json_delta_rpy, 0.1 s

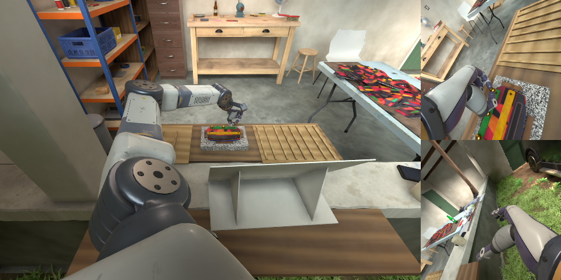R 496 -313 282, 69 66 -30, 69 -72 -1, 96, tips 15 -12 123, 21 106 124, 4 106 125, -13 107 122, -28 104 102. L 534 673 71, 0 0 -100, -93 -36 -1, 1, tips 18 -35 106, 19 -57 108, 6 -45 63, -10 -43 56, -22 -42 51. Base. Head 62 41. Camera 89 75 618, 35 67 -66, 89 -46 0

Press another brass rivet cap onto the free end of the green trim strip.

{"left": {"position": {"x": 0.0, "y": 1.1, "z": -2.0}, "grip": 0.00, "thumb": {"thumb_x": -0.2, "thumb_y": -1.0, "thumb_z": -1.4}, "index": {"index_x": 0.3, "index_y": 1.5, "index_z": -2.1}}}
